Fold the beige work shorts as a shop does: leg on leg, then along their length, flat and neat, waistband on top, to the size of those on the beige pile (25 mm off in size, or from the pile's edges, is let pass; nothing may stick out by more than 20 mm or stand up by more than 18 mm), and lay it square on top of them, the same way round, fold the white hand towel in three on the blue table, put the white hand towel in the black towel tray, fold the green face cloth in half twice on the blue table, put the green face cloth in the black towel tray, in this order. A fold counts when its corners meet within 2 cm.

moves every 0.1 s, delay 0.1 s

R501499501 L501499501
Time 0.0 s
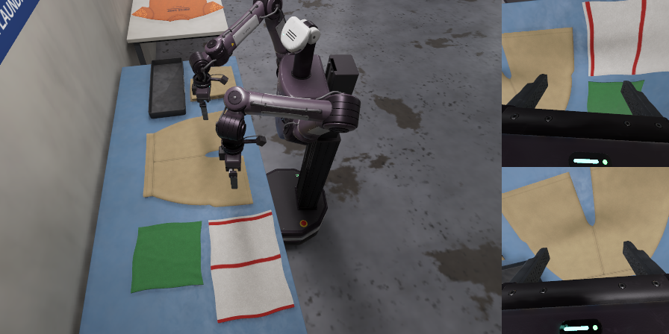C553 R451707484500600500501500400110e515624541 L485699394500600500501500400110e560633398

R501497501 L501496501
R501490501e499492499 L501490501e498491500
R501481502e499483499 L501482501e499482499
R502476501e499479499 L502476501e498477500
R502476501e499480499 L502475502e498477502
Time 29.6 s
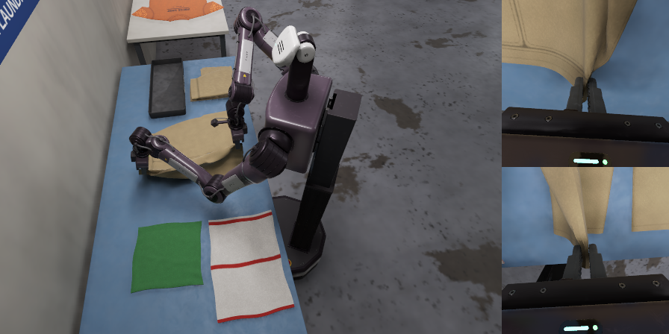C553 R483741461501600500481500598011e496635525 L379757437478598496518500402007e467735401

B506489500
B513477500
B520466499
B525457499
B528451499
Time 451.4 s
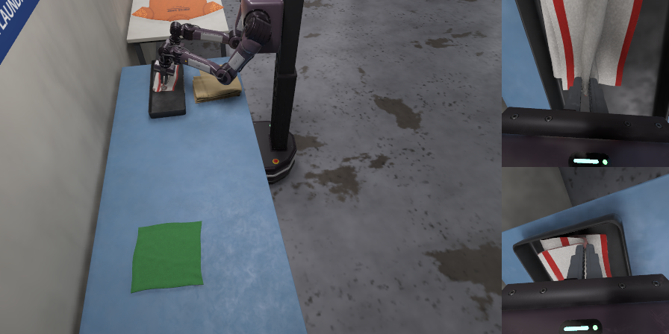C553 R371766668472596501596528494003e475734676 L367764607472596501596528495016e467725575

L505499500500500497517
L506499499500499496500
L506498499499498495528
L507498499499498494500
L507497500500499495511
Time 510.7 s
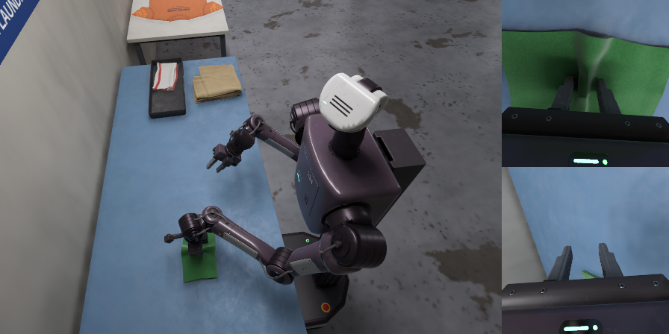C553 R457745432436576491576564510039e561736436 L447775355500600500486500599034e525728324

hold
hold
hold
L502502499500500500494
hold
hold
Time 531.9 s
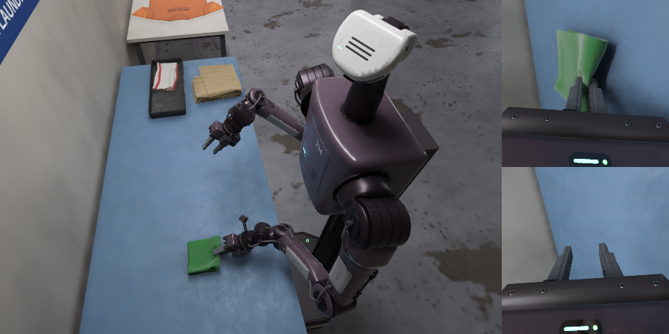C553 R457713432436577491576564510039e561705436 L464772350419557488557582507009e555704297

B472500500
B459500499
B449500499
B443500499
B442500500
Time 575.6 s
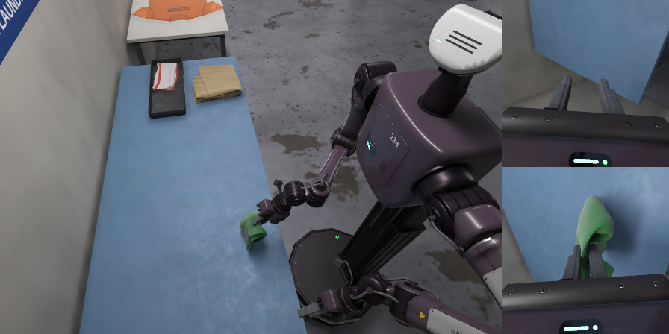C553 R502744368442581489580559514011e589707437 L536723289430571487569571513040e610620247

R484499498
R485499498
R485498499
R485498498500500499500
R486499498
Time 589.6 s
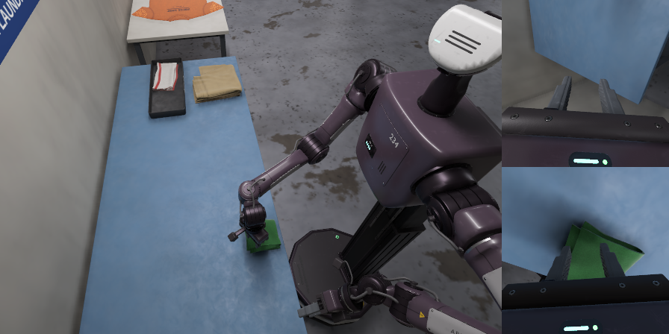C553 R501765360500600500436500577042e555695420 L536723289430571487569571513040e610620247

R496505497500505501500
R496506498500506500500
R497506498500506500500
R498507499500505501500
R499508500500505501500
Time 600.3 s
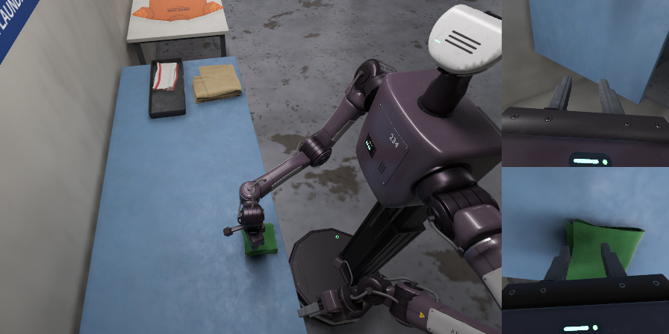C553 R499763358500600500461501592045e557696417 L536723289430571487569571513040e610620247

R505500507500516501503
R505500507500516501500
R505500507500517500500
R504500507500517500500
R505501506500517500500
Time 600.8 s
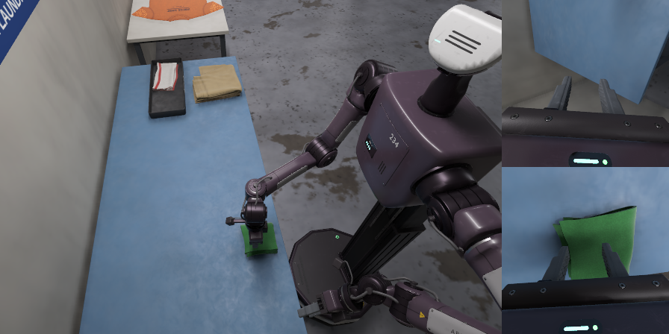C553 R502763362500600500495500600048e563699419 L536723289430571487569571513040e610620247

R504501506500518500500
R505501507500517500503
R505501508500516500500
R505501508500516500500
R505502507500516500504
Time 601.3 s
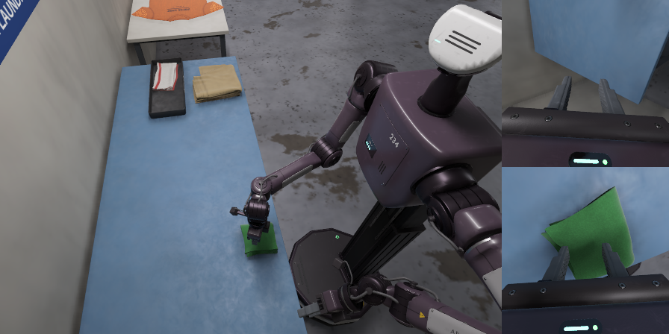C553 R504764364500600500524500597048e568702421 L536723289430571487569571513040e610620247

R505503507500515500500
R505504507500515500500
R504504507500515500500
R504505506500515500500
R503505504500514501500
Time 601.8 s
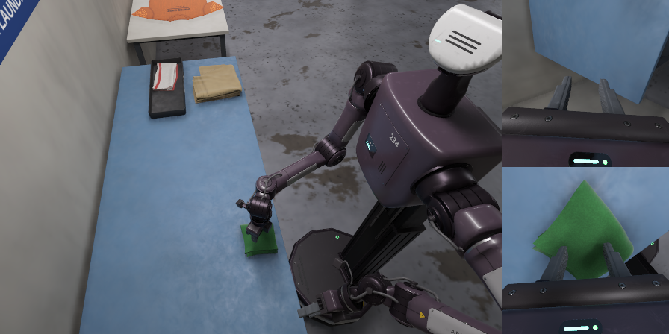C553 R506766368500600500552500585052e573704423 L536723289430571487569571513040e610620247

R502504503500512501500
R502504502500507500500
R501504502
R500505502
R500505502
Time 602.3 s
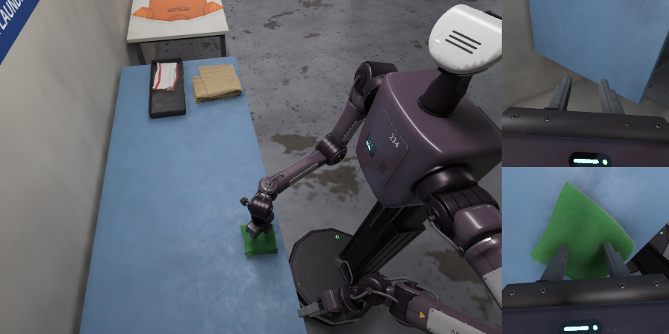C553 R507769369500600500566500575052e574704425 L536723289430571487569571513040e610620247

R501504501
R501504501
R501505501
R501504501
R501504501
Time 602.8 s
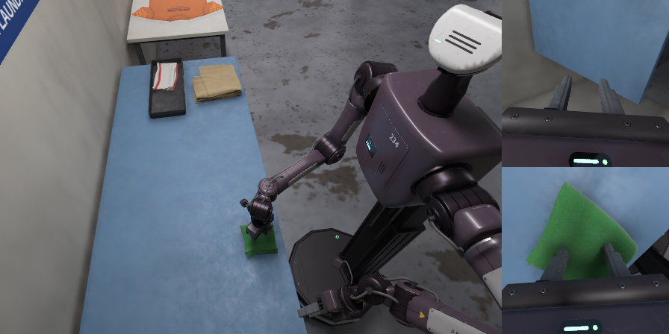C553 R507772369500600500566500575052e573704426 L536723289430571487569571513040e610620247

R501504501
R501502501500497500500
R501501502500493500500
R501501503500490500500e500500500
R501501504500489500500
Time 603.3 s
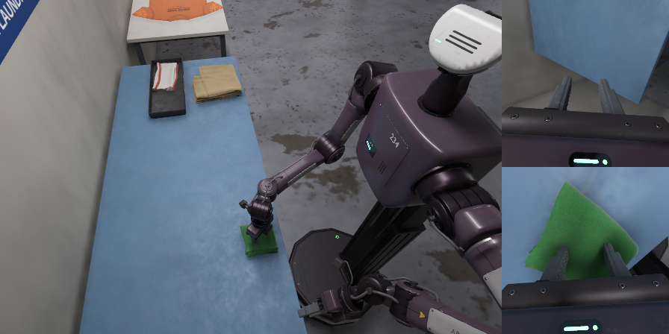C553 R506773369499600500561500580052e572704426 L536723289430571487569571513040e610620247

R502501504500488500500
R502501505500487500500
R503501505500486500500
R503501505500486500500
R504501505500485499500
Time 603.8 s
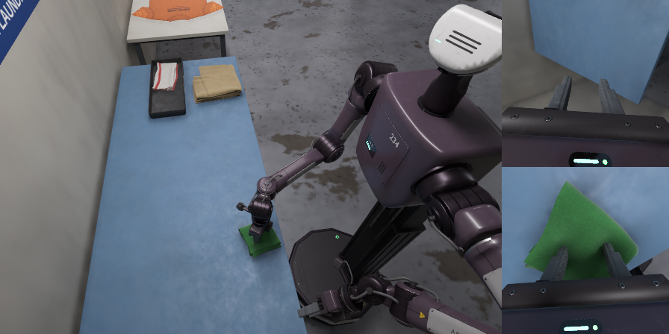C553 R507773371499600500543500591052e572704428 L536723289430571487569571513040e610620247

R504501505500484499500
R504501506500484500500
R505501506500483500500
R506501506500483500500
R506501506500483500503
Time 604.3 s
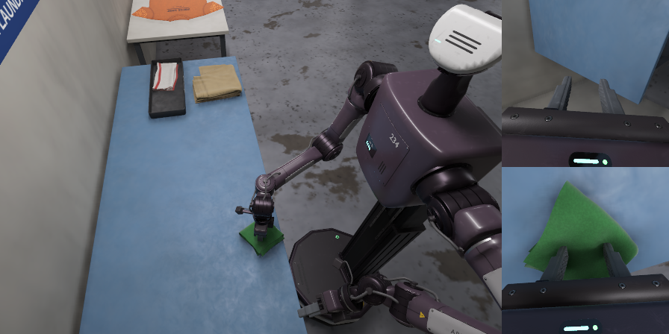C553 R508773373499600500514500599052e571704430 L536723289430571487569571513040e610620247

R506501506501482500503
R506501506501482500503
R506501506500483499503
R506501506500483499503
R507501506500483500503
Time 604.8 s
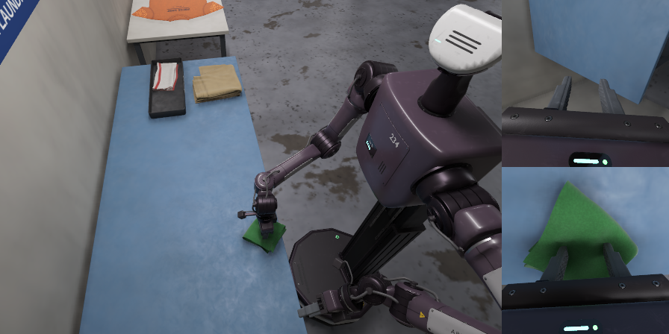C553 R511773375499600500482500598052e569703432 L536723289430571487569571513040e610620247

R507501506500483500503
R507501506500484499500
R507501506500484499497e500500504
R508501506500484500500
R508501506500485500500
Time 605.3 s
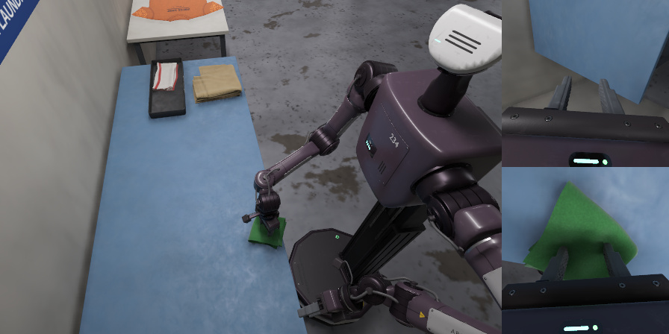C553 R514773377500600500450500587052e569703435 L536723289430571487569571513040e610620247

R508501505500486500500
R507501505501487500500
R507501505501488500500
R507501505500488499503
R506501505500489499500
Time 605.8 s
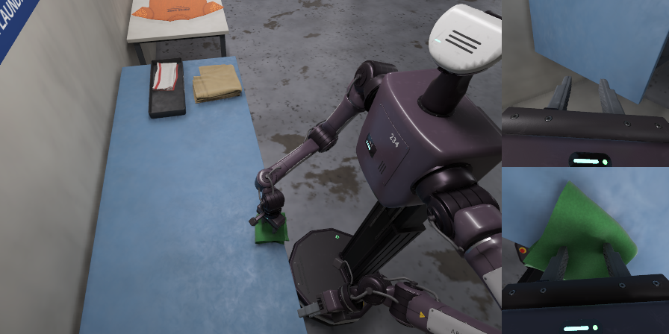C553 R517773379499600500430499572052e568702439 L536723289430571487569571513040e610620247

R506501504500491500500
R504501503500495500500
hold
hold
hold
hold
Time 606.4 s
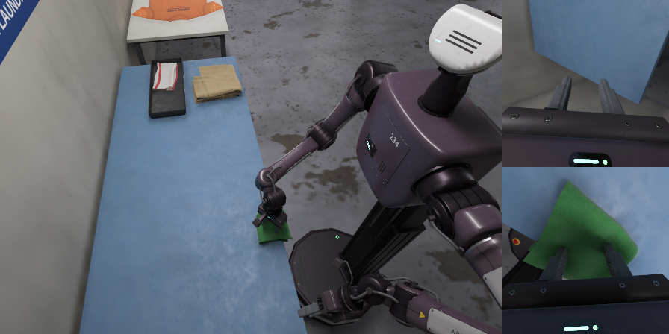C553 R519773380499600500423500564054e567702441 L536723289430571487569571513040e610620247

hold
R502494501500502500500
R502487501500505499500e512506483
R501483499499506499500e521508473
R502484499499507499500e530508466
R503488501499508499500e530506470
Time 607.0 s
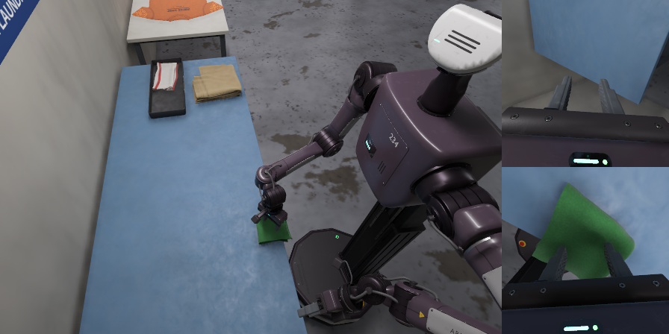C553 R519768380500600499428501569055e572704435 L536722289430571487569571513040e610620247

R504492502498510499503e523503481
R503494501497512499500e517502491
R503495500496513499500e516501496
R504495500495513499500e517501498
R505496500494514499500e517501499
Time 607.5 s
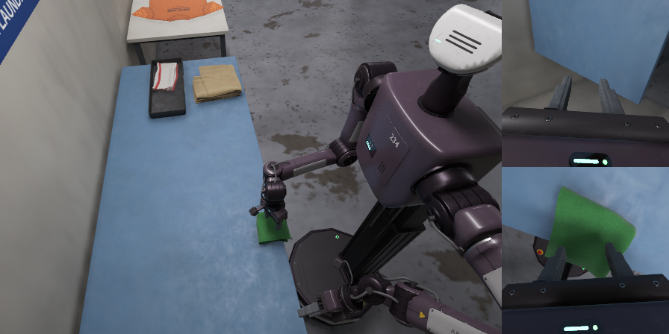C553 R520764380502600494443506582058e586706425 L536723289430571487569571513040e610620247

R506496499494515499500e516501500
R506496499495515500503e515501501
R506496500494515499500e515501501
R507497501494516499500
R508497500494516499500
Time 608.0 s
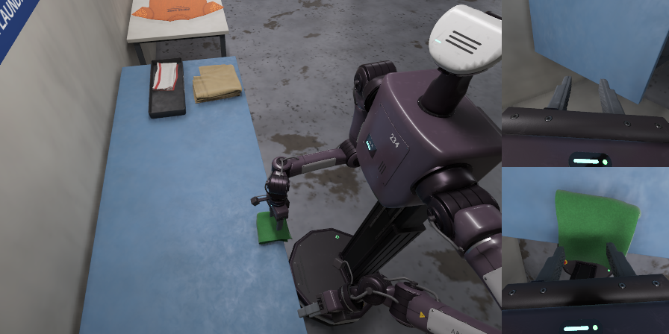C553 R523762379501598481471518594061e596706424 L536723289430571487569571513040e610620247

R509497500494516499500
R509497500493516499500
R509497500493516499503
R508498500493517499500
R508498499493517499505
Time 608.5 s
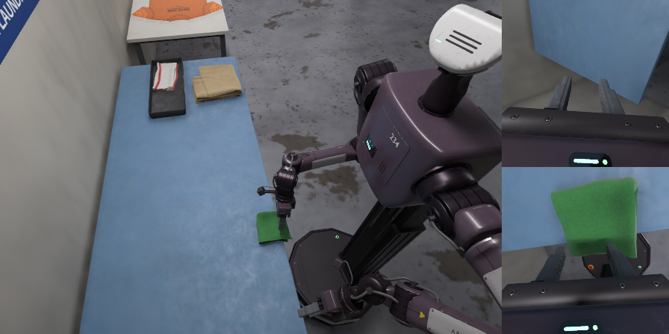C553 R528761378495595470502530595061e606705428 L536723289430571487569571513040e610620247

R508498500493517499500
R508499500493517499500
R508499500494517501500e521493519
R507499499494517503500e521491528
R507499499494517505500
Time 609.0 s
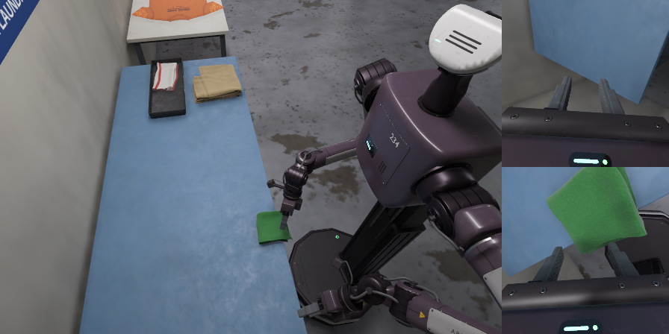C553 R531760378484591462532542585066e617703436 L536723289430571487569571513040e610620247

R507499499494517506503
R508500499494517506500
R508501499495517507504
R508501499495517507500e517489509
R508501500495517506505
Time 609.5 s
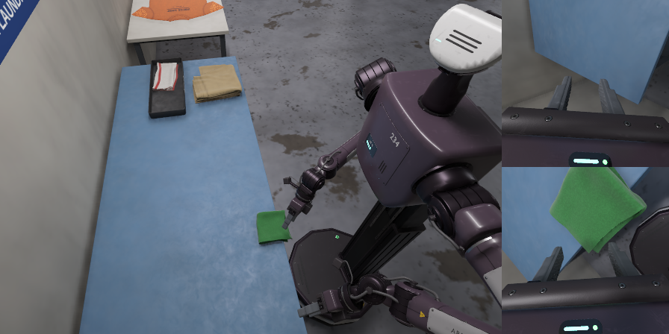C553 R535760376464584461550553568067e625696452 L536723290430571487569571513040e610620247

R508502500495517506500
R508502500495517507500
R507502500495517507500
R506503500495517506500
R505504500495516506500
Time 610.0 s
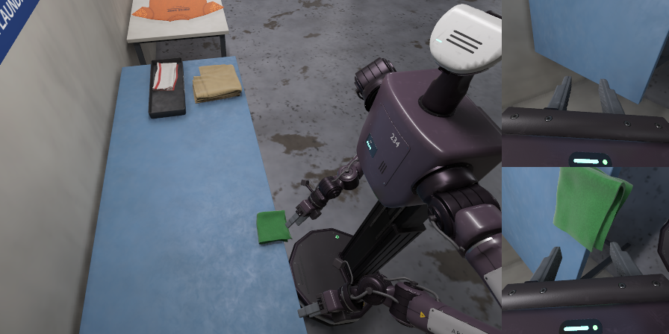C553 R539762376440574469562567541072e635691449 L536723289430571487569571513040e610620247

R504504501495516506503
R503504502495516506500
R502504502495515506500e509496477
R501506502496512505500
R500509501497508505500
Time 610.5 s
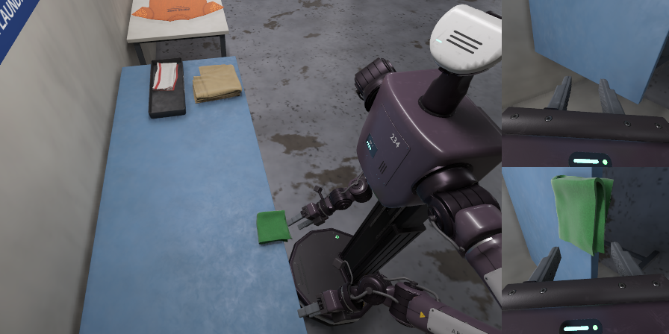C553 R541764376425564483562576516075e641689438 L536723289430571487569571513040e610620247

R498513501498504505500
R497517501499501504500
R495517500500500503500
R493515500500500502500
R491512499
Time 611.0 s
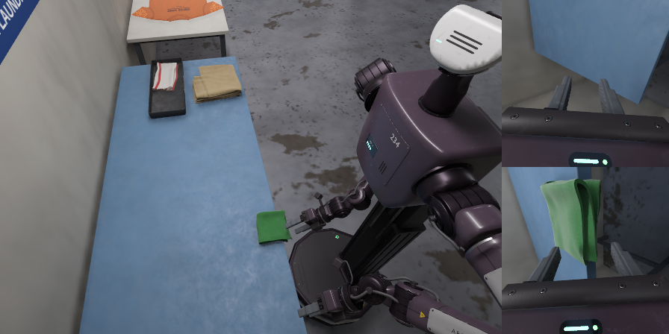C553 R538773376420558485557581511075e638691434 L536723290430571487569571513040e610620247

R488510498
R488509498
R491510499
R496511500
R499511501
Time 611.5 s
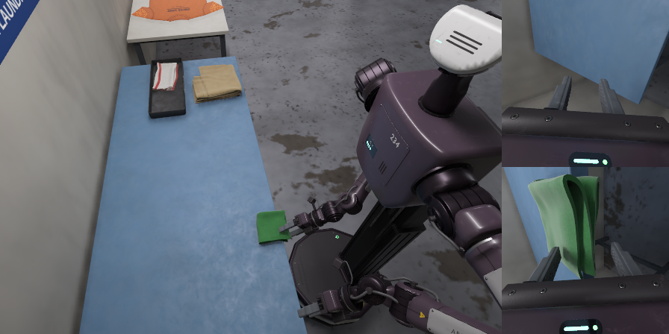C553 R533779375420558485557582511075e632696431 L536723289430571487569571513040e610620247

R500507501
hold
hold
R500499501500500500493
R500497501500500500486
R499496501
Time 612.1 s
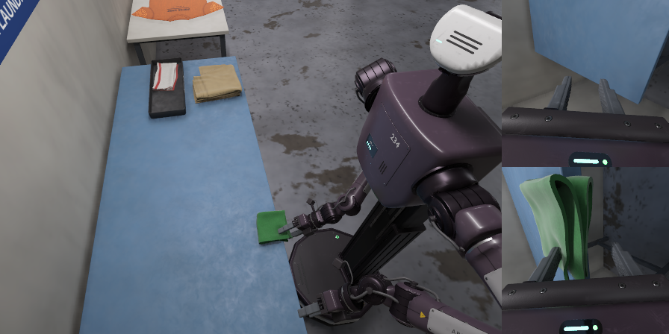C553 R532781375420558485557582511075e630697430 L536723289430571487569571513040e610620247

R499497501500500500479
R499497500
R500497501500500500491
R500497501
R501498501500500500494
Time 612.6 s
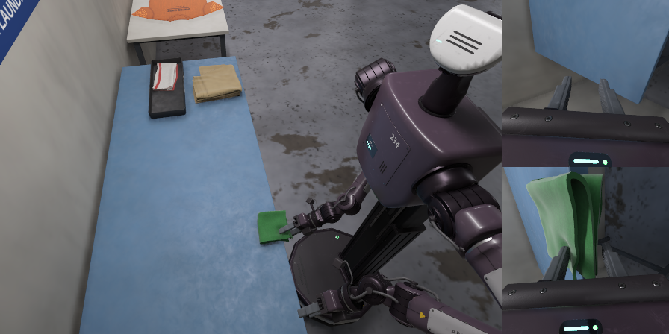C553 R531779374419557485556582511048e630696430 L536723289430571487569571513040e610620247

R500498501
R500498501500500499490
R500497501500500499490
R501498501500500499494
R501498500
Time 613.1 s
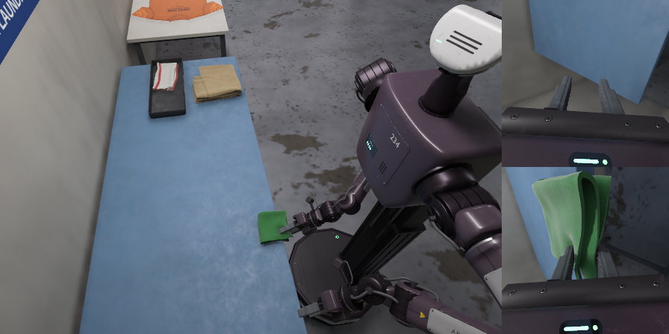C553 R531777374419557485556582511032e631696430 L536723289430571487569571513040e610620247

R501497500500500500492
R500497501
R501497501500500500492
R500496501
R500497501500500499491
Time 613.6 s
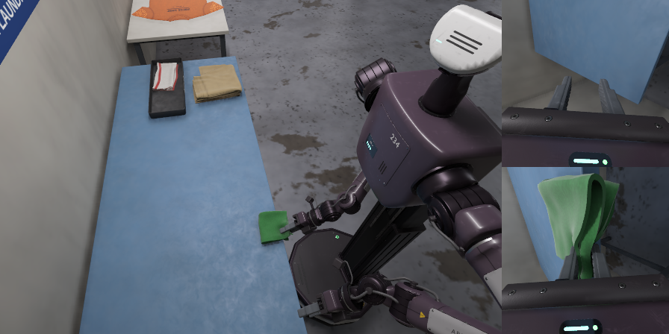C553 R530775374419557485556582511018e631696431 L536723289430571487569571513040e610620247

R500496501500500499491
R500496500500499500495
hold
hold
R500499501500500500490
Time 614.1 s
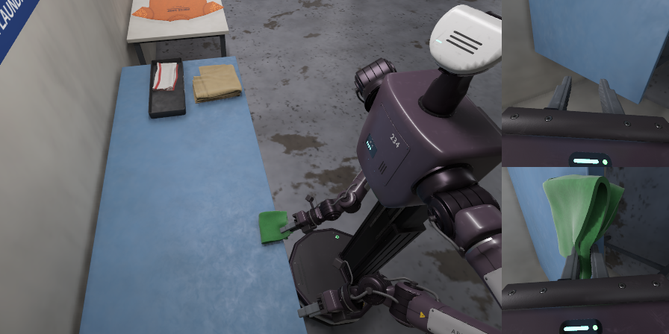C553 R530774374420558485557582511014e631696431 L536723289430571487569571513040e610620247

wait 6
R501500501
hold
hold
R501496501
R501492501
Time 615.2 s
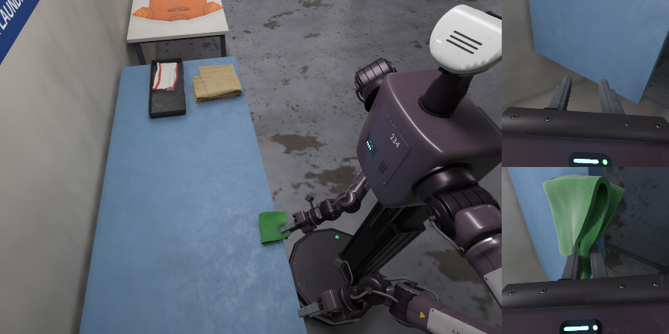C553 R530774374420558485557582511013e631696431 L536723289430571487569571513040e610620247

R500490501500500499500
R500488501
R499486500500501499500
R499485500500501498500
R498484500500500498500
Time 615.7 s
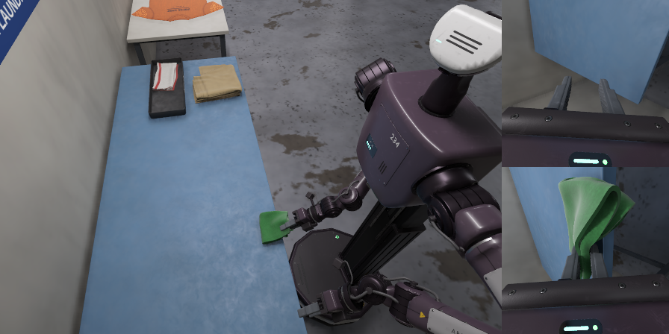C553 R529767374421559485558580510013e633694432 L536723289430571487569571513040e610620247

R498483501501499498500
R497482501501498498500
R496481500501496498500e503498501
R494480500501495498500
R491478501501494497500
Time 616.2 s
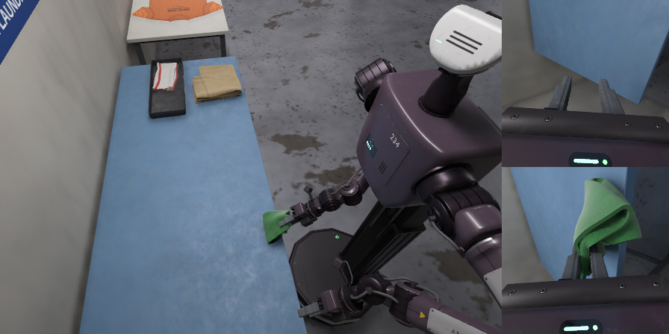C553 R527758374424563483562578514013e635693433 L536723289430571487569571513040e610620247

R489477502501494497500
R488478502501493497500
R487480502501493497500
R486481503501493497500
R485484503501491498500
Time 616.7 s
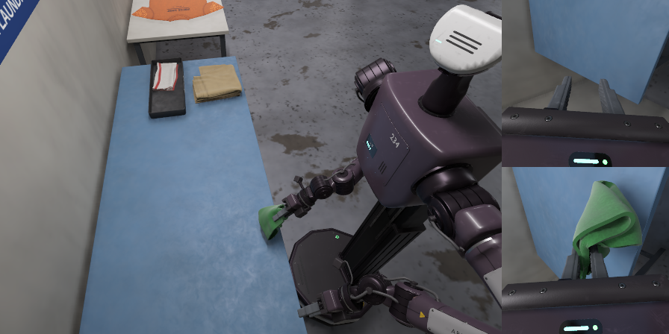C553 R521747374430567476564574522013e633695435 L536723289430571487569571513040e610620247

R484487502501490498500
R484488503501489498500
R482488504501487499500e484507503
R481490504501486499500
R481490504501487499500
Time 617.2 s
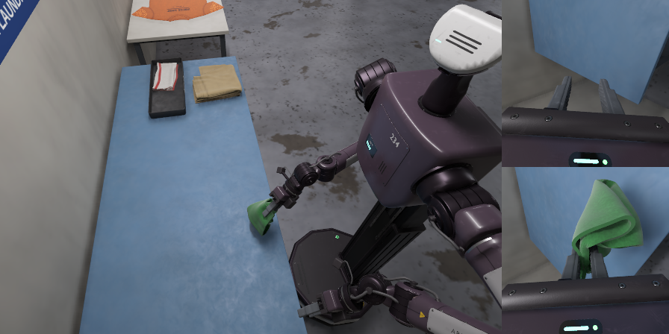C553 R512740375439571465561571536013e625699439 L536723289430571487569571513040e610620247

R480491505501487499500
R480492506501486498500
R481494506501486498500
R482495505501486499500
R484496504501486499500e458506481
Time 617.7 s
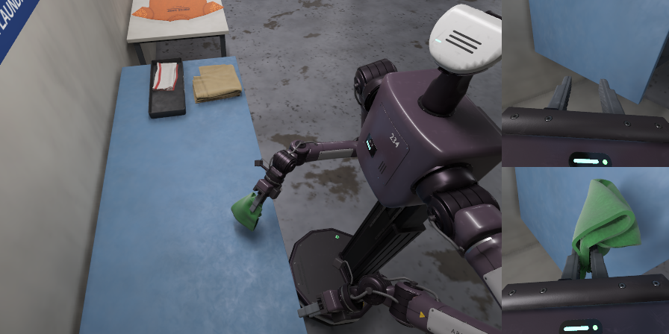C553 R500736378451573453552568552013e611704429 L536723289430571487569571513040e610620247

R486497505501486499500e454505494
R487499505500487499500e454503501
R487499505500487499500e456501510
R488499505500487500500e458499519
R489499505500487500500e461497524
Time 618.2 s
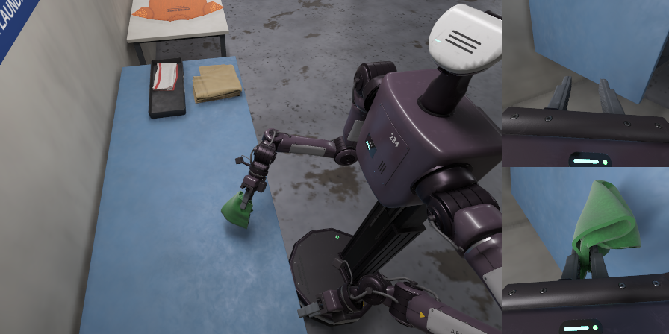C553 R490734380466574442537567564013e588706427 L536722289430571487569571513040e610620247

R490499504500487500500e464494526
R491499505500488500500e467492525
R491499505500489500500e470490523
R492499504500489500500e471488524
R492499504500490500500e473487524
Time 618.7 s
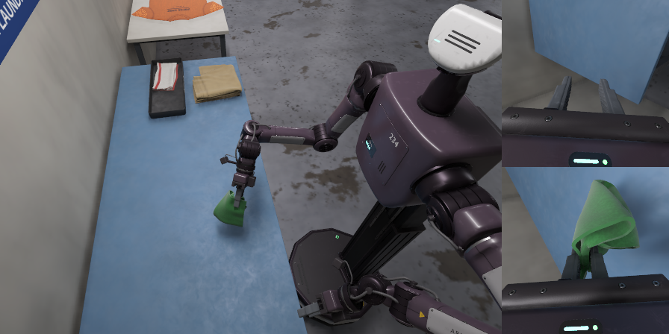C553 R484734382480574436522567571013e569703440 L536722289430571487569571513040e610620247

R493499505500490500500e475486521
R494499504500490501500e477485517
R495499504500491501500e479485514
R495499504500493500500e481486511
R496499504500493500500e482487509
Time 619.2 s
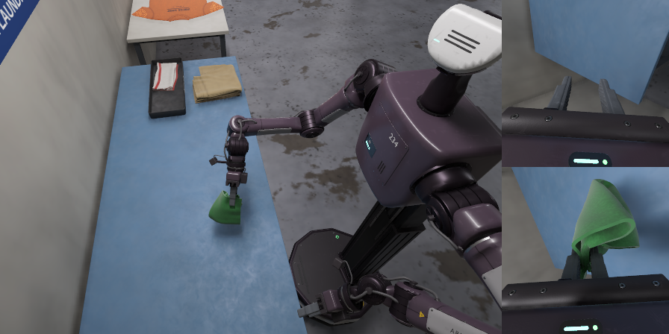C553 R481735384491574434510567574013e556695451 L536723289430571487569571513040e610620247

R497499504499493500500e484487507
R497499503499494500500e486488505
R498499503500495501500
R499499502500496501500e490492503
hold
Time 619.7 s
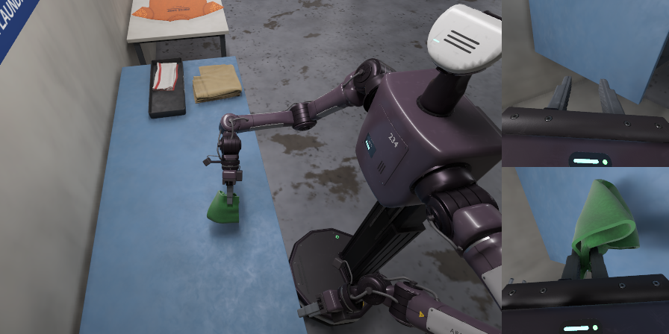C553 R478735385499574433501567574013e549689454 L536723289430571487569571513040e610620247

hold
hold
R501499501
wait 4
R501499502500501499500
R500498503499502497500e495495503
R499498504498503496500
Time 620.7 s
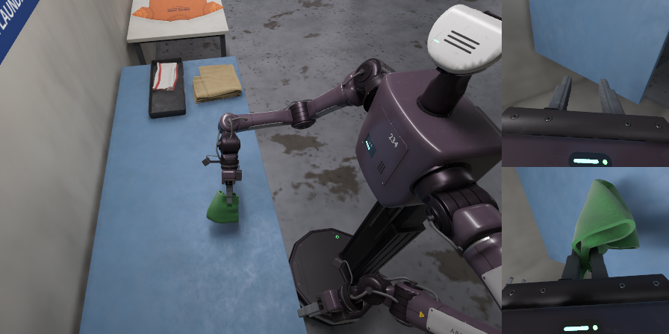C553 R478735385499574433501567574013e548688455 L536723289430571487569571513040e610620247

R499498505498504495500e495493504
R498498505498505494500e494492506
R497498506499506494500e494491507
R498498506498507493500e494491507
R497497507497507492500e494490507
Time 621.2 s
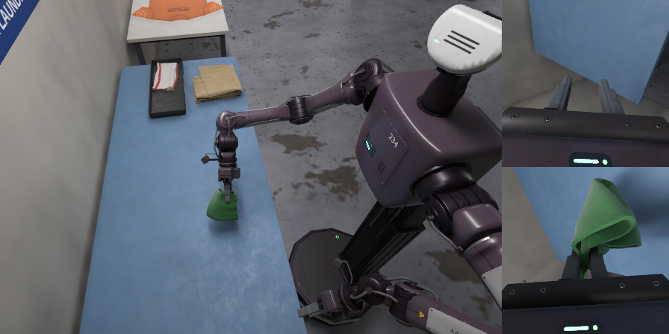C553 R477734388501572431515568572013e545685459 L536723289430571487569571513040e610620247

R497497507497508492500e494492506
R497497507498508491500e494492505
R496496507497509491500e493491504
R496497508497509490500e494490505
R497497508497509490500e494491504
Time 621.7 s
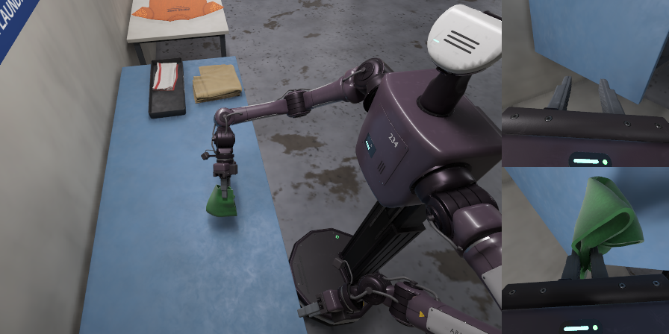C553 R474733391502569428533568565013e543680463 L536723290430571487569571513040e610620247

R496497509497509490500e494492504
R495497508497510490500e494492503
R495497508497510489500e494491503
R496497509497509489500e494491503
R496496508497509490500e495493503
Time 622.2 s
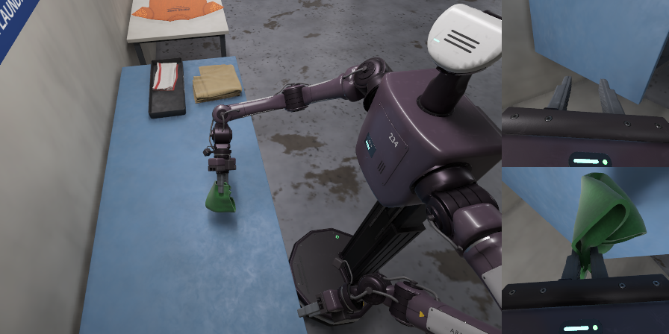C553 R471732395501564423557562553013e541676466 L536722290430571487569571513040e610620247

R496496508497510490500e496494502
R496496508497510490500e495492503
R496497508497509490500e495492502
R496497508497509490500e495493501
R496497507497509491500e496495502
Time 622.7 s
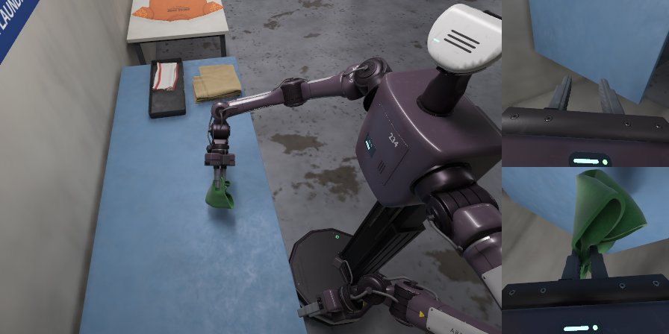C553 R468730399500560420577552538013e539672468 L536722290430571487569571513040e610620247

R496497507497508491500e497494501
R497497507498508491500
R497497507498507492500
R497498506498507493500
R497497504498506493500e497494500
